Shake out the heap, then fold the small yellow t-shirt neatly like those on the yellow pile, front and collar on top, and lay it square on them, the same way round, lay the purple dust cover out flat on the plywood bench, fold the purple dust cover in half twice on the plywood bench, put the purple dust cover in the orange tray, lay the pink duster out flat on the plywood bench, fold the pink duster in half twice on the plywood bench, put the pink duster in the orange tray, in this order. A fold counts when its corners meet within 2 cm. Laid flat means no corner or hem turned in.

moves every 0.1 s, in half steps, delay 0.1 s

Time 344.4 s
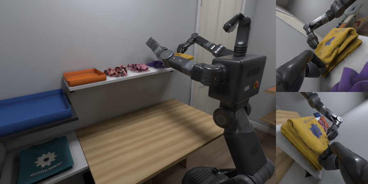C520 R604558641462592511422474444000t513544623i522548625m504549625r487547622l472549609e674547590 L561559615519591536416534458000t513456624i521451625m504451625r487453622l473451609e553547521

R524496498 L480494476t503484493
R525494494 L482494472
R524496487 L487494468
R522496479 L499494467e463518473
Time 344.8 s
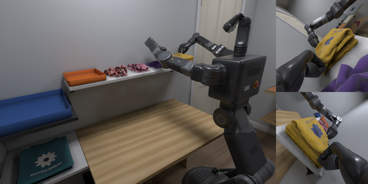C520 R608558642462592512422474444000t513544623i522548625m504550625r487547622l472549609e678548591 L558559612518591536416533458000t514455624i521450626m504451625r487453622l473451609e548549518

R525496471 L510496461e457524467
R525496466 L514496457e458522465
R525496466 L517496457t502495498i499503498m500500499r500496500l500496500
R520496468 L516498463t502497499i499503499
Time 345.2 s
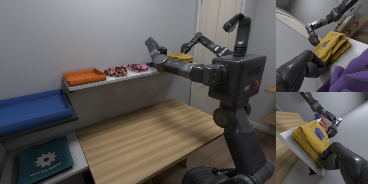C520 R613558637462592512421475444000t513544623i522548625m504550625r487547622l472549609e687554593 L559558605518591536415533458000t514456624i521450626m504451625r487453622l473451609e539553511

R511496474 L517498475t501499500i500501500m500499500
R503498480 L516498489t501495498i500508497m500502499r500503500l500503500
R492500483 L525498501t502487495i499512495m501505498
R485500482 L531498510t503483493i498513495m501506498
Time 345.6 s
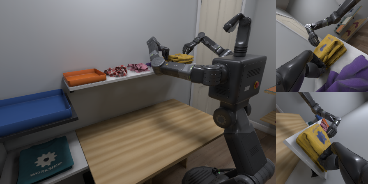C520 R616557632462592512422474444000t513544623i522548625m504550625r487547622l472549609e693558593 L562558600518591536416533458000t514457624i522449626m504450625r487450622l472448609e535556507

R483498482 L533498511
R488496486 L525498508
R492496490 L514498504
hold
